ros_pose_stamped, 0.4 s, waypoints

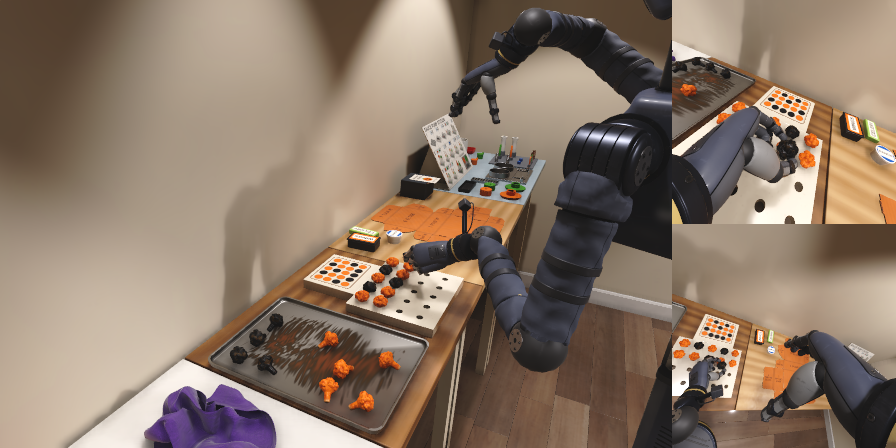R 439 34 476, 0 0 -100, 100 0 0, 96, tips 15 -12 123, 21 106 124, 4 106 125, -13 107 122, -28 104 102. L 504 126 97, 65 -39 -66, -51 -86 1, 19, tips 15 -23 124, 15 -70 125, 6 -45 63, -10 -43 56, -22 -42 51. Base. Camera -187 1017 673, 69 -60 -40, -66 -75 1
right_pose: {position: {x: 0.4394, y: 0.0343, z: 0.4761}, orientation: {x: -0.707, y: -0.707, z: 0.000, w: 0.000}}
right_gripper: {position: 0.0960}
right_thumb: {thumb_x: 0.0149, thumb_y: -0.0120, thumb_z: 0.1231}
right_index: {index_x: 0.0211, index_y: 0.1056, index_z: 0.1242}
right_middle: {middle_x: 0.0039, middle_y: 0.1063, middle_z: 0.1253}
right_ring: {ring_x: -0.0125, ring_y: 0.1067, ring_z: 0.1216}
right_little: {little_x: -0.0281, little_y: 0.1044, little_z: 0.1022}
left_pose: {position: {x: 0.5039, y: 0.1261, z: 0.0971}, orientation: {x: 0.878, y: -0.238, z: 0.400, w: 0.113}}
left_gripper: {position: 0.0193}
left_thumb: {thumb_x: 0.0153, thumb_y: -0.0231, thumb_z: 0.1241}
left_index: {index_x: 0.0149, index_y: -0.0698, index_z: 0.1253}
left_middle: {middle_x: 0.0064, middle_y: -0.0450, middle_z: 0.0629}
left_ring: {ring_x: -0.0100, ring_y: -0.0431, ring_z: 0.0558}
left_little: {little_x: -0.0219, little_y: -0.0417, little_z: 0.0506}
base: {forward: 0.0000, left: 0.0000, turn_left: 0.000}

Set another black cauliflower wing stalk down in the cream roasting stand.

right_pose: {position: {x: 0.4397, y: 0.0343, z: 0.4762}, orientation: {x: -0.707, y: -0.707, z: 0.000, w: 0.000}}
left_pose: {position: {x: 0.5003, y: 0.0757, z: 0.0739}, orientation: {x: 0.863, y: -0.251, z: 0.421, w: 0.123}}
left_gripper: {position: 0.0039}
left_thumb: {thumb_x: 0.0143, thumb_y: -0.0311, thumb_z: 0.1221}
left_index: {index_x: 0.0158, index_y: -0.0623, index_z: 0.1240}
left_middle: {middle_x: 0.0064, middle_y: -0.0445, middle_z: 0.0635}
left_ring: {ring_x: -0.0103, ring_y: -0.0425, ring_z: 0.0560}
left_little: {little_x: -0.0215, little_y: -0.0417, little_z: 0.0505}
base: {forward: -0.0002, left: 0.0000, turn_left: 0.000}
